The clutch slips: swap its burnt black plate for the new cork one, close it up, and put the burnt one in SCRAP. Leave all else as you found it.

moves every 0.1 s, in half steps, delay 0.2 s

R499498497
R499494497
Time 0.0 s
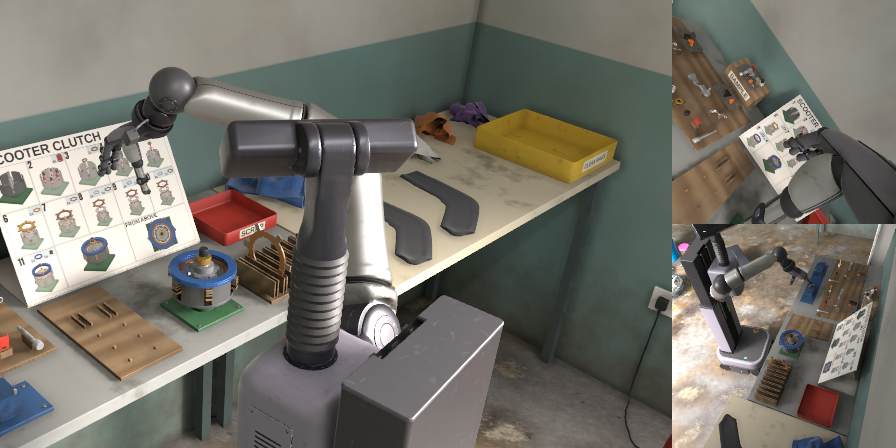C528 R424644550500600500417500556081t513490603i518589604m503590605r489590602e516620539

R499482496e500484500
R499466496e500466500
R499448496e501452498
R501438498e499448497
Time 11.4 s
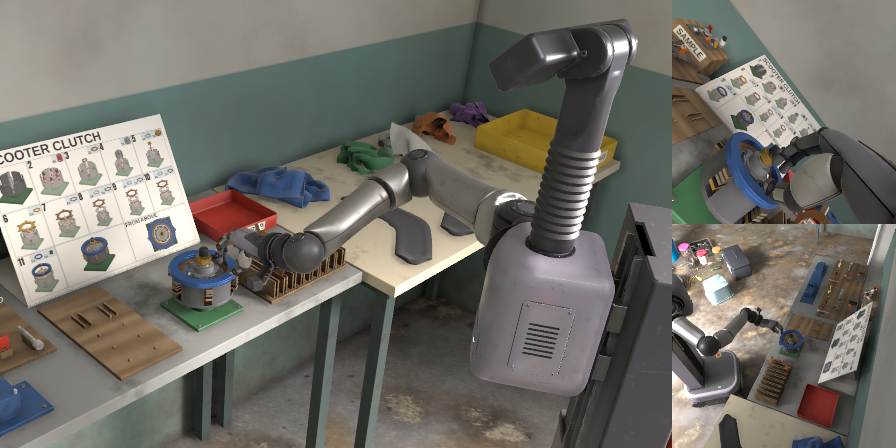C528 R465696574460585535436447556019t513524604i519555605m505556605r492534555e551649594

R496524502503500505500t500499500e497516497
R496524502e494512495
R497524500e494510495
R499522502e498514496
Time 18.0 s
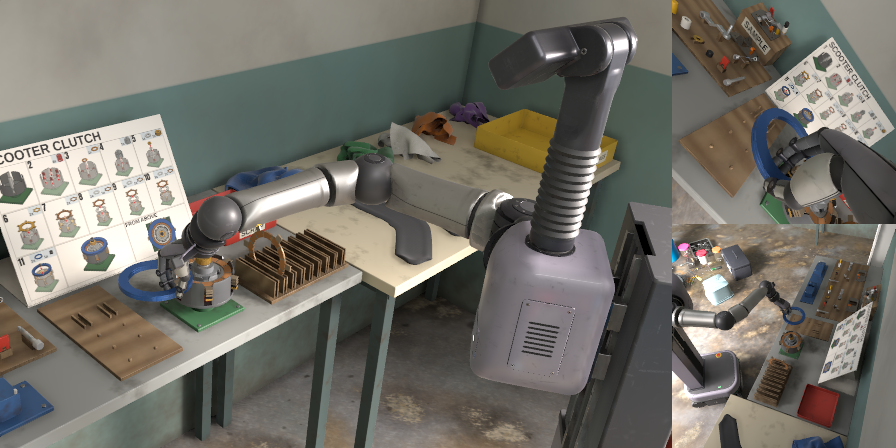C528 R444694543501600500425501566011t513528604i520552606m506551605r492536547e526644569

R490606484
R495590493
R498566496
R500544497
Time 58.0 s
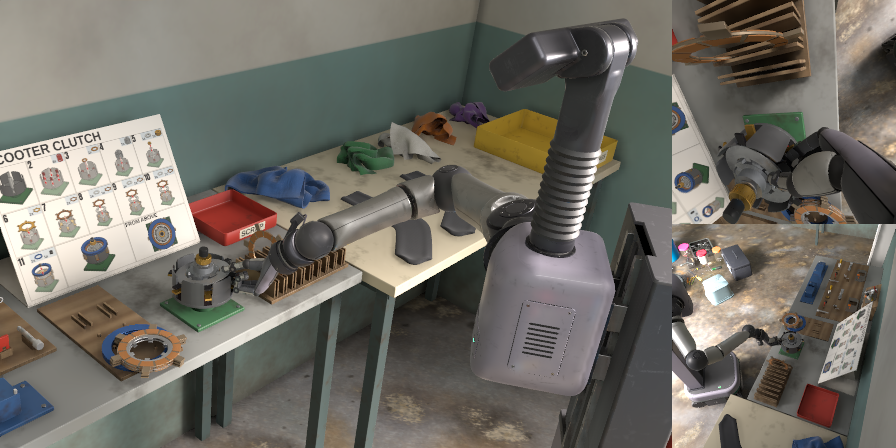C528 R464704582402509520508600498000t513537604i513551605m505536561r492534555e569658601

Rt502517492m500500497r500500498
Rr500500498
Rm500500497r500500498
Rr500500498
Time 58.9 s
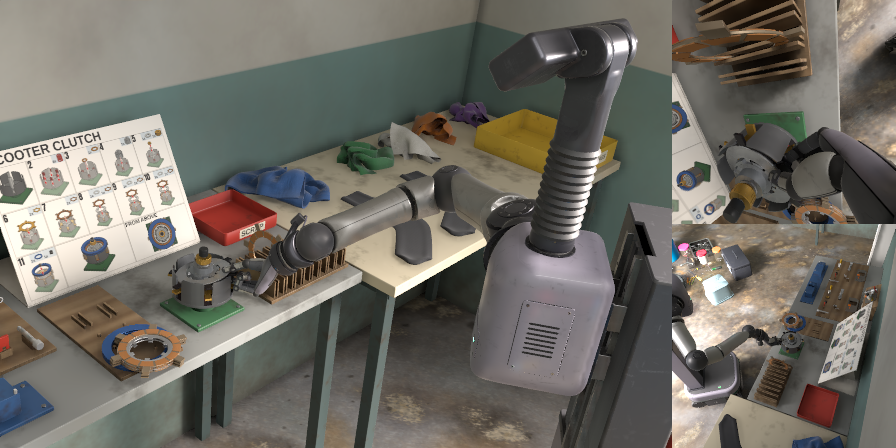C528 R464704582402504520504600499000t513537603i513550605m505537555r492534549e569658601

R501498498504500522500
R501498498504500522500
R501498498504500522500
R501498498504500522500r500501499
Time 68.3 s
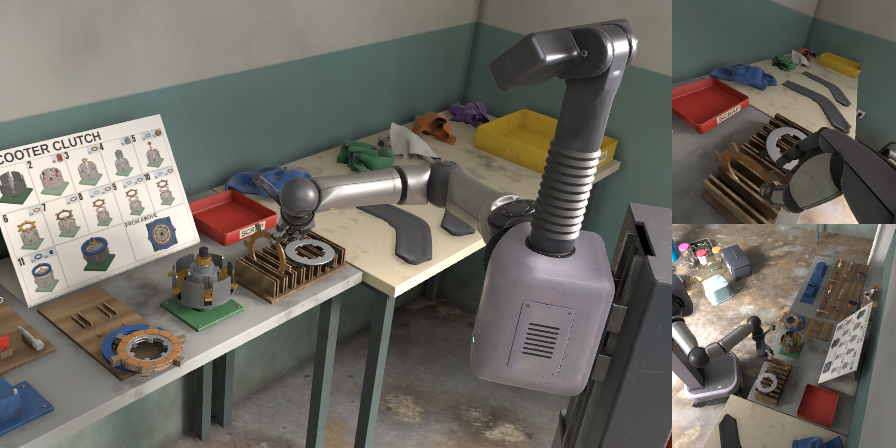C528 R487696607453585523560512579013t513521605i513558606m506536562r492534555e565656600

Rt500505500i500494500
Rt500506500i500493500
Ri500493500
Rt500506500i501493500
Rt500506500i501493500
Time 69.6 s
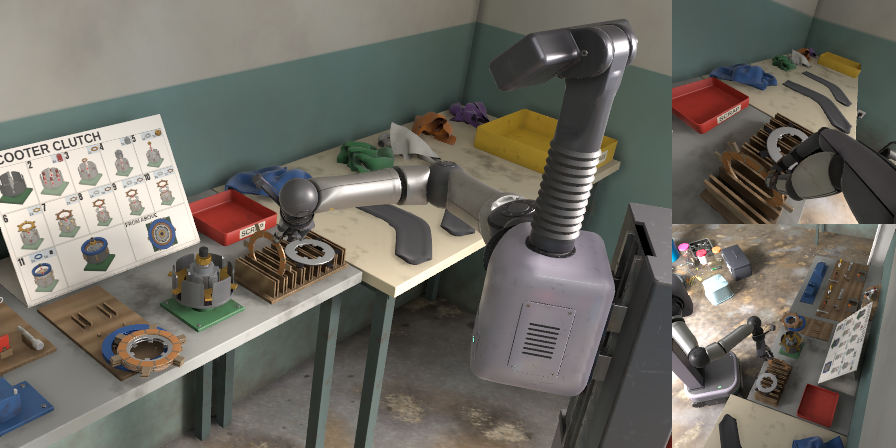C528 R487697607453585523560512579000t513532605i514544606m506536562r492534555e565656600

R500472497m500500497r500500498
R501456498t501512496r500500498
R501440498
R501428498m500500497r500500498
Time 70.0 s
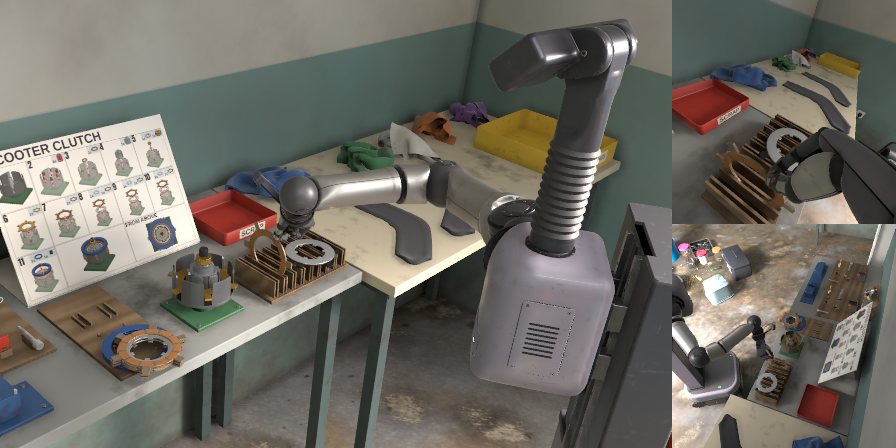C528 R487695607453585523560512579000t513532604i515543606m506536558r492534552e564655600

R501434496496502507500
R502446494491504513500r500500498
R504468493485508524500
R504482490479510530500t504511496m500501499r500501498
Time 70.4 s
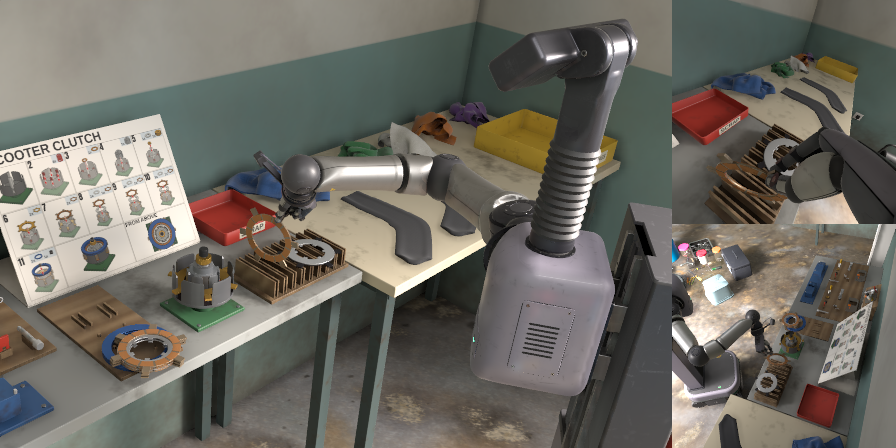C528 R487684607453585522560513579000t512533604i515543606m506536555r492534550e564652600

R505492491478512534500
R504494490477512536500
R504496490476512537500
R504496490476510537500m500501499r500501499
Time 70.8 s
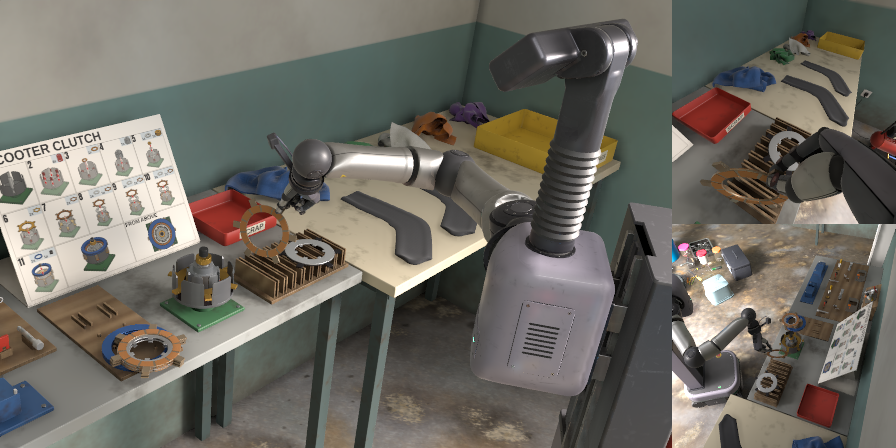C528 R487679605438577516561534572000t512533604i515544606m506537553r492535548e571650602

R504496490477510536500
R504496490477510536500
R502496489475512534500
R502498489474512536500
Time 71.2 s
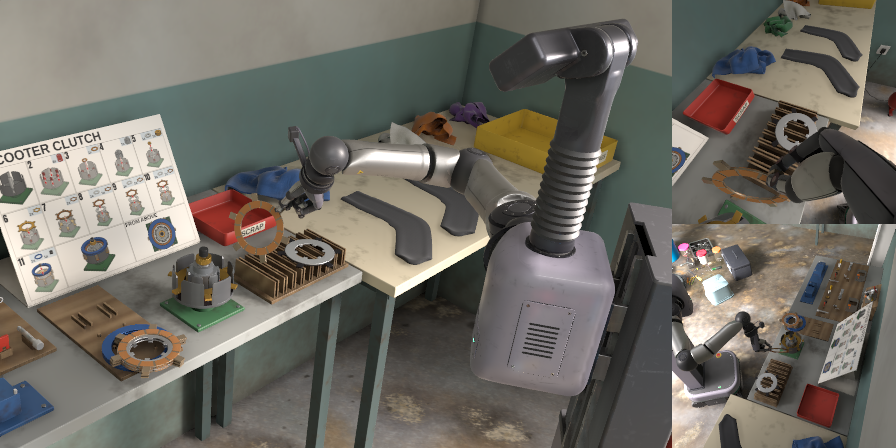C528 R487678604423563510555557561000t512533604i515544606m506538553r492536547e579649604

R498502485476512537500
R493506481477510536500
R486512477477510536500
R481514473477510536500t505511496r500501500
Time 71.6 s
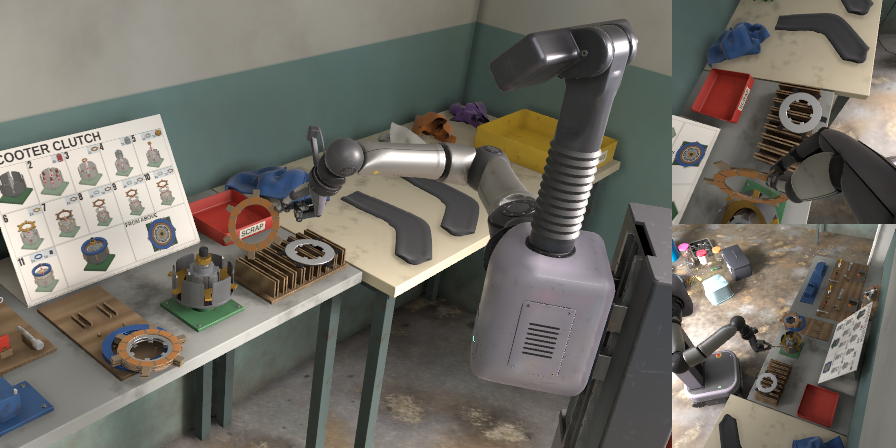C528 R487678602413548508545575548000t512533604i515544606m506538552r492536547e585647604

R478514473477512536500
R480516472477512536500
R478516473476512537500
R477518472476510537500
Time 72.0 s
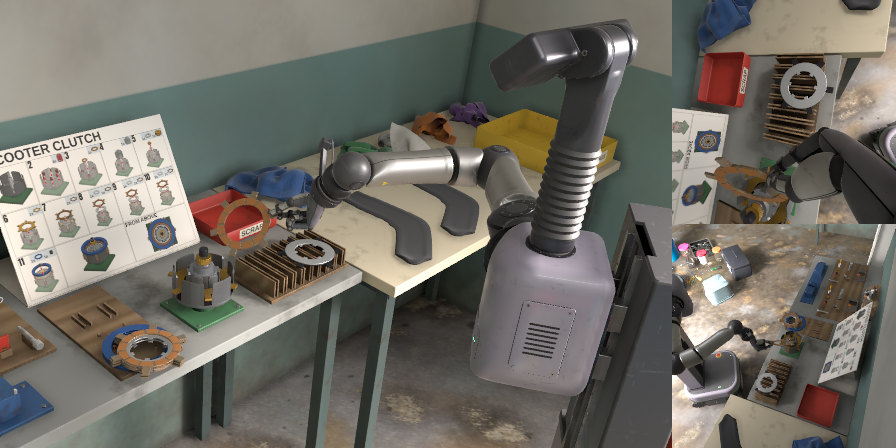C528 R483680597404526509528591532000t513533604i515544606m506538552r492536547e589647604

R477516469477510536500
R474518466477510536500
R460522454477510533500
R448526441478508531500e450550493
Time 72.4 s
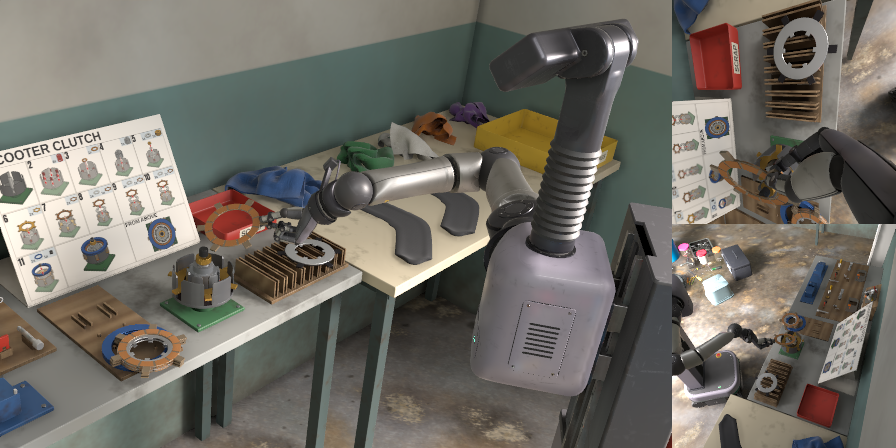C528 R479683593401506513508598517000t514533604i515544606m506538552r492537547e588649604

R447524443483508525500e444552491
R457520455487506518500
R474508472
hold
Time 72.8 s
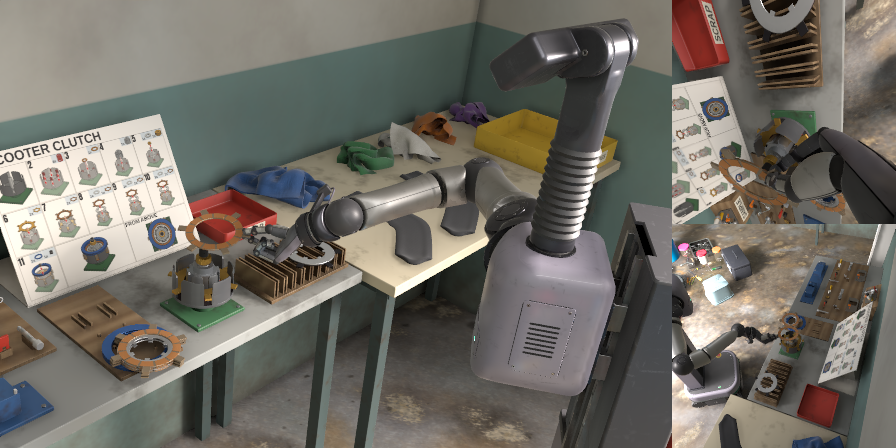C528 R470687584402490519491600504000t514533604i515544606m506538552r492537547e579657603

hold
hold
R500504497493506496500
R498510496485512492500
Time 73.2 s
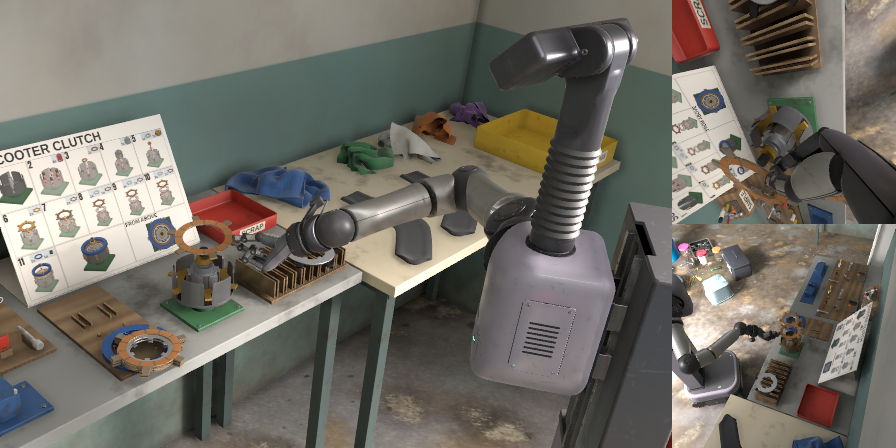C528 R468687582403488520488599502000t514533604i515544606m506538552r492537547e577658603

R497518495479516490500
R497526495479516490500
R498540496487512491500
R500550497492506493500
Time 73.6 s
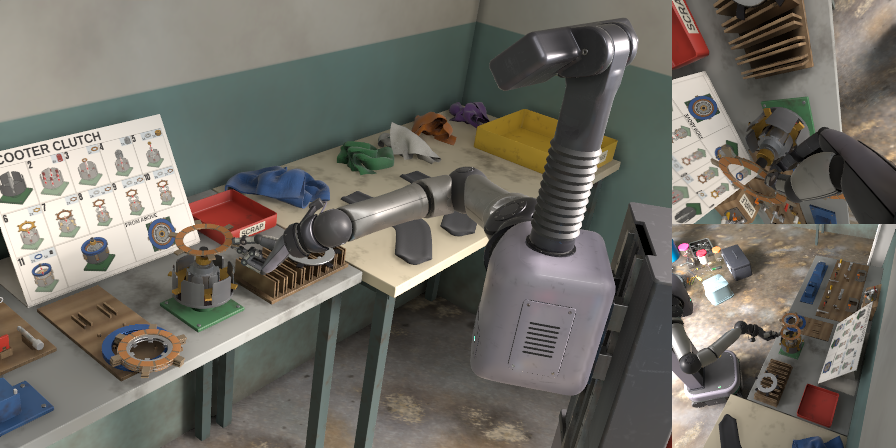C528 R468689581404493526492600495000t514533604i515544606m506538552r492537547e576659602

R500548497
R500540497
R500532497
R501526498
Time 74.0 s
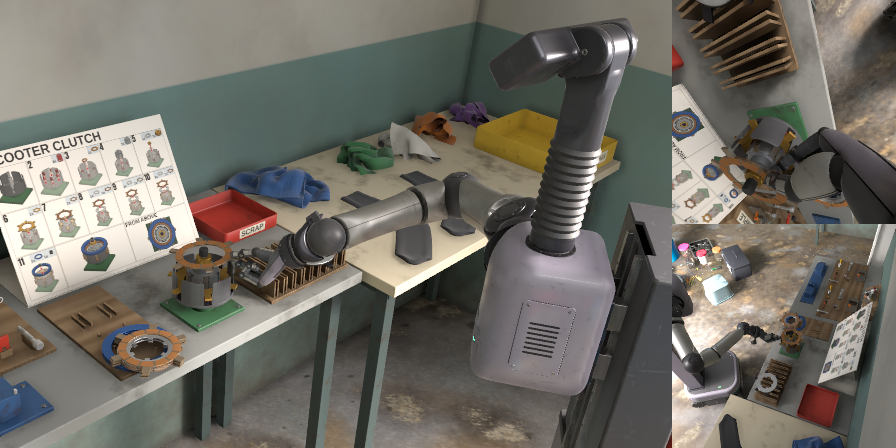C528 R468698581405499531496599489000t514533604i515544606m506538552r492537547e573662601

R501520498501500498500
R500516497500500497500
R498516499500500494500
R498516499498500490500
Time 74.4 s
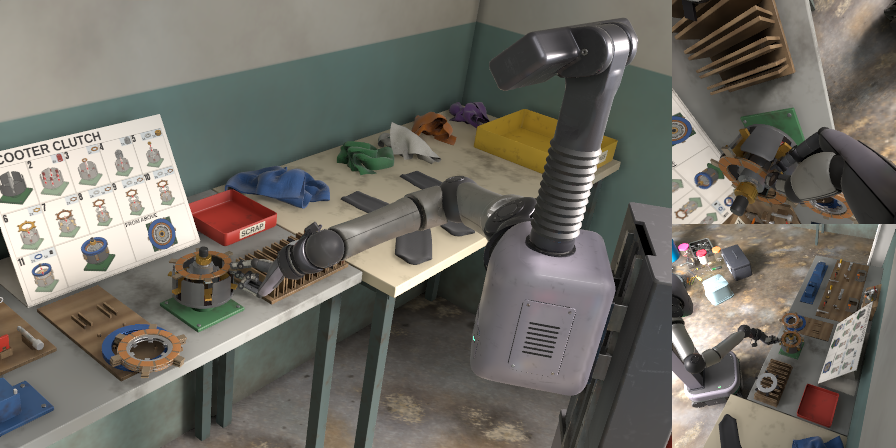C528 R468703581405500531496599489000t514533604i515544606m506538552r492537547e573663601

R498514499502494486500
R500512497507488483500
R501508498511482481500
R503506497513480482500
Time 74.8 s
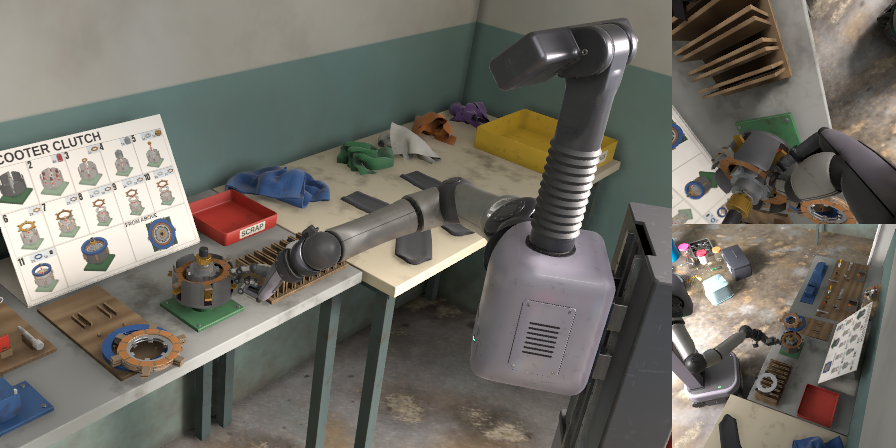C528 R467706581405505530502599489000t514533604i515544606m506538552r492537547e572664600

R500502497511486488500
hold
hold
R500498497
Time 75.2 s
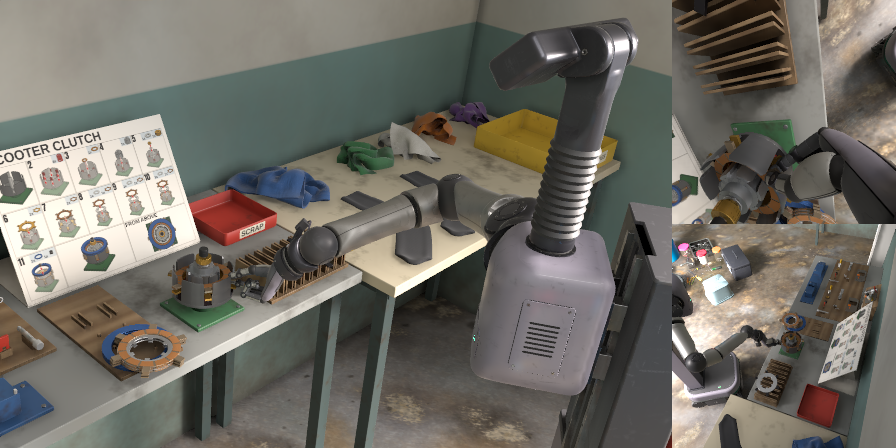C528 R468708581403513521513599497000t515533604i515544606m506538552r492537547e571662600

hold
Rt501508497i500491497
R500498497498500499500t500503499i500497499
R498496499500500497500t500499500i500501500
R500494500498500496500t500498500i501502500
R500494500500500494500t500497500i500504500
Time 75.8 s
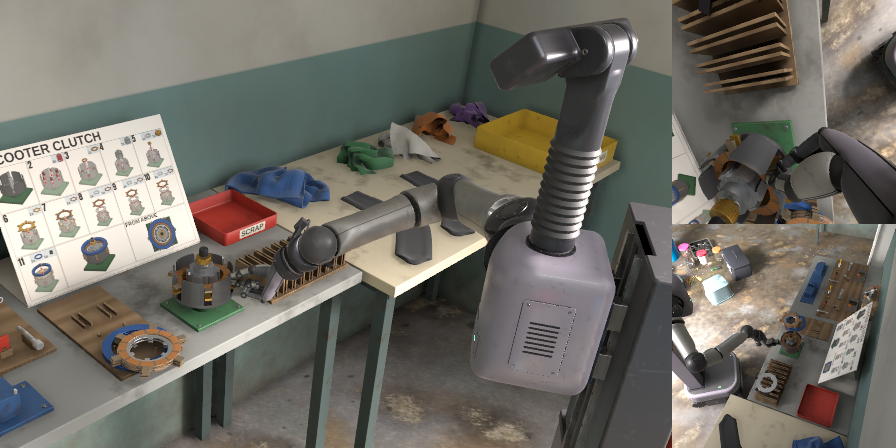C528 R468708581403514520514599497000t515532604i514544606m506538552r492537547e571662600

R499494502498500493500t500497500i500506500
R499496502498500493500t499495500i499510499m500499504r500498504
R502494501499500492500t498497500i498510499m500500505r500497505
R503494500498500490500t498499500i498505499m500500505r500498505
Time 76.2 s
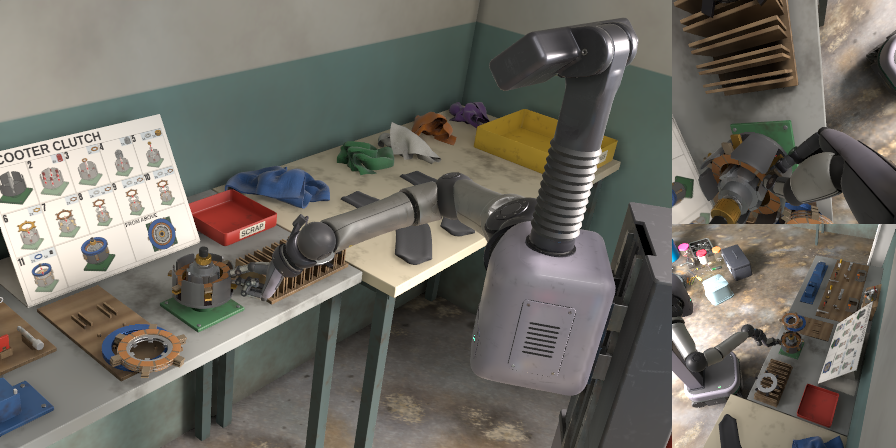C528 R467707581404517520517599497000t515529605i515544606m506538552r492537547e570661600

R507498498496500486500m500500505r500499505e496502499
R510500498496500483500t499501500i499502501m500500502
R514502496497500482500i499502500m500500502r500500503
R515502495497500482500m500500502
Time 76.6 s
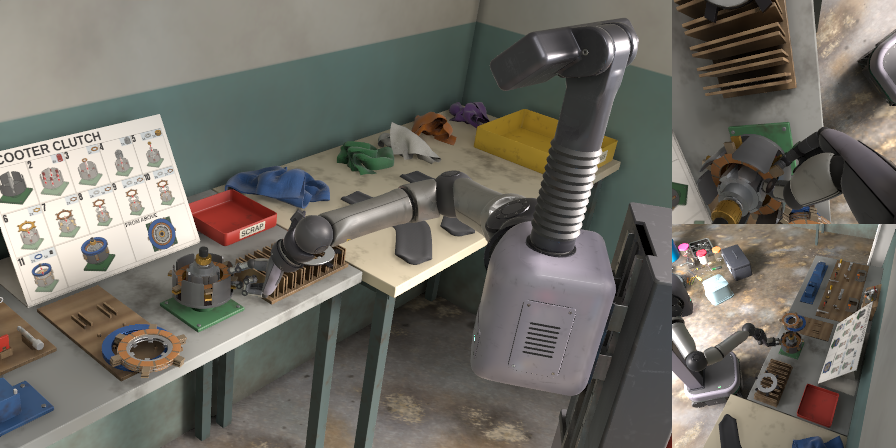C528 R468707581405525520524597495005t513526605i513551605m506538559r492534553e569661600

R519500493496500480500
R524496494496500478500
R528488492496500478500m500499501
R528484492496500480500i500499500
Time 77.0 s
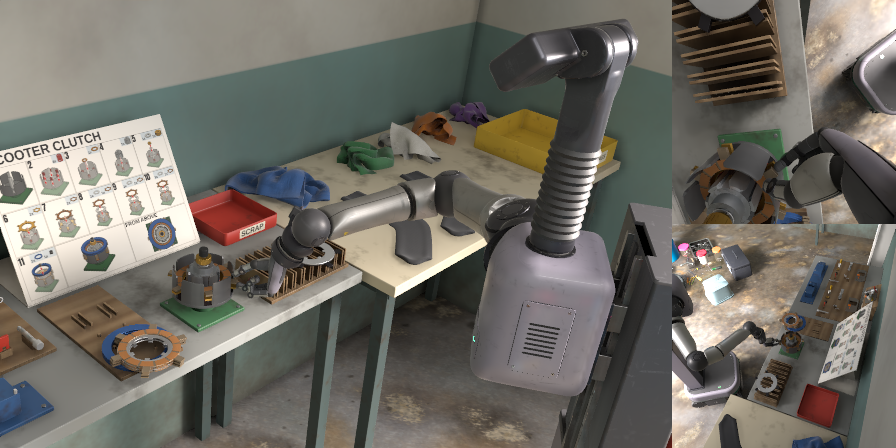C528 R471708581409536519536593493006t513527605i513552605m506538561r492534555e569660600

R521488494498500487500
R511492496
hold
hold
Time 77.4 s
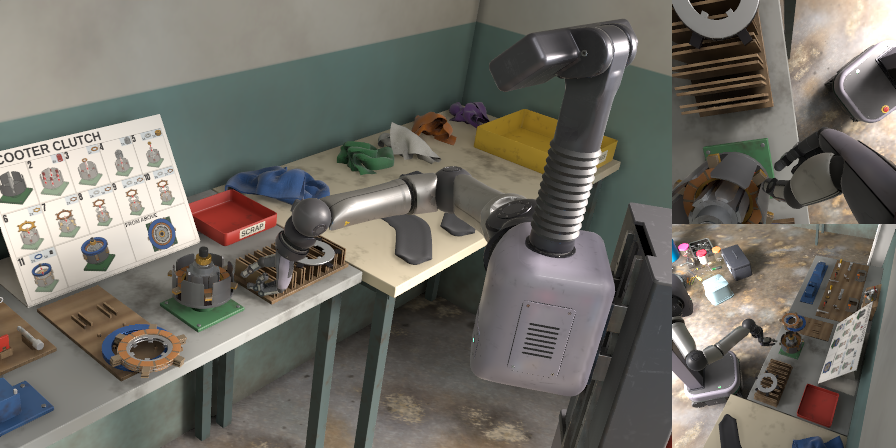C528 R475706580413546518545589491005t513527605i513552605m506537562r492534555e569658601

hold
R513490501498502496500t500494500i500506500
R529480504498506490500
R555462511495512485500
R574452519496516480500
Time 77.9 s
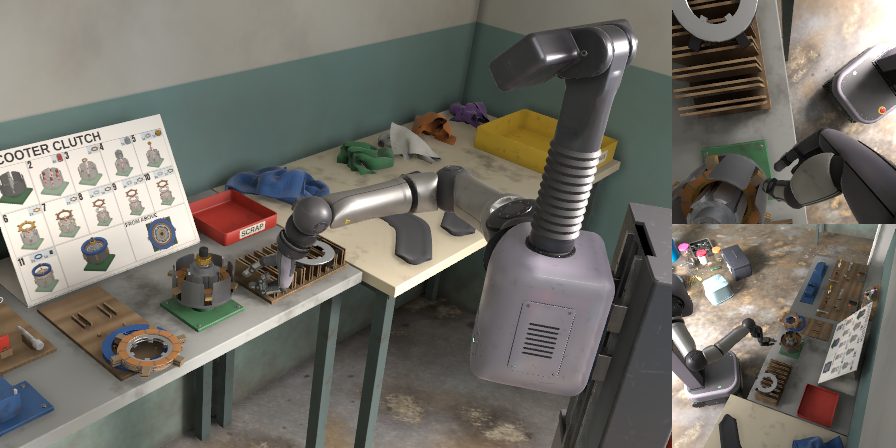C528 R476706580414547518546588490006t513526605i513552605m506537562r492534555e569658601

R579454537494518479500
R576468556494518479500
R569480576493516481500
R564490585493516483500
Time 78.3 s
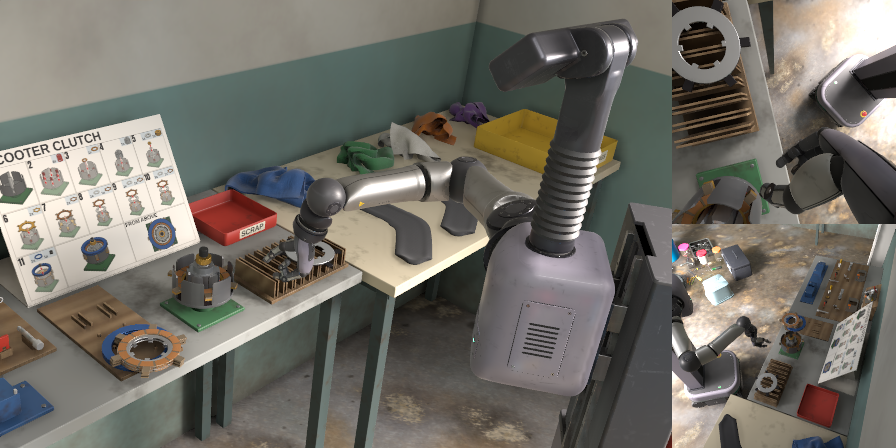C528 R488699584421556524554583484013t513521605i513557605m506537562r492534555e576653603

R560496592495516485500
R556500594495516488500
R540510594496514489500
R524520591497514492500
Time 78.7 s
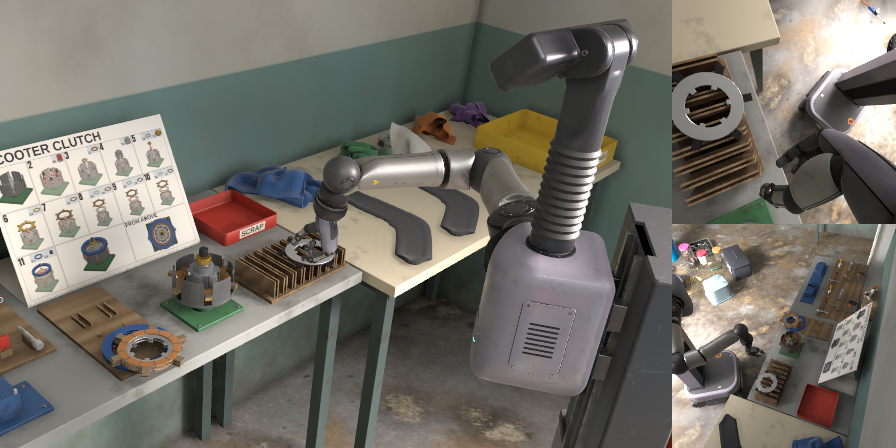C528 R501697601431566529561575473014t513521605i513557605m506537562r492534555e589647604

R509530587498514496500
R498534584500512497500
R496530568500510497500
R496522547501508498500
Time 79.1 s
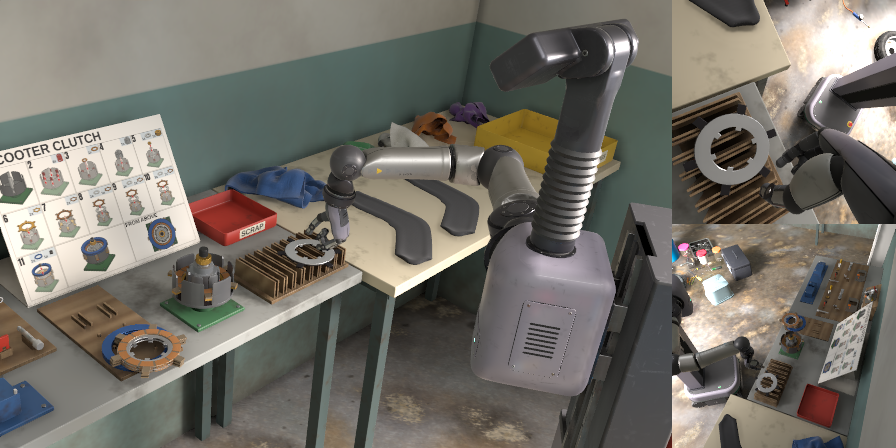C528 R506701618437570533562571466014t513521605i513557605m506537562r492534555e589647604

R499512526
hold
R500498500500500500500
R500498497
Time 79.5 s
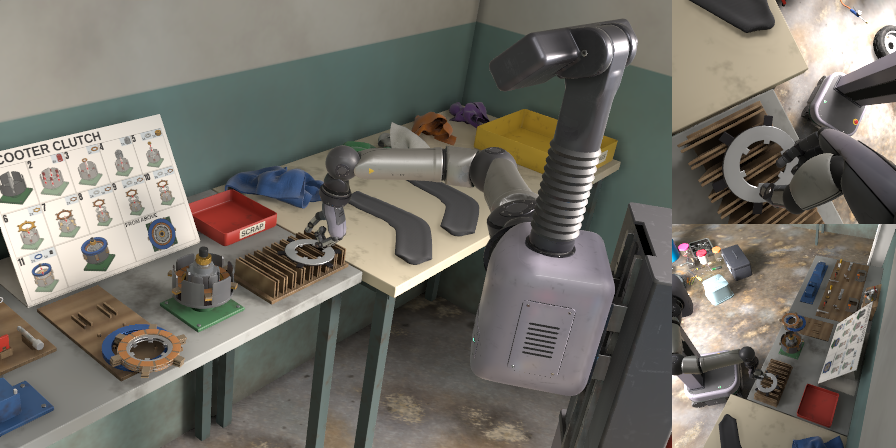C528 R505705627439571536561571464014t513521605i513557605m506537562r492534555e587648604

hold
R497498500
R484500512498500496500
R466504529497498495500e450522496
R452508543495496490500e424530492
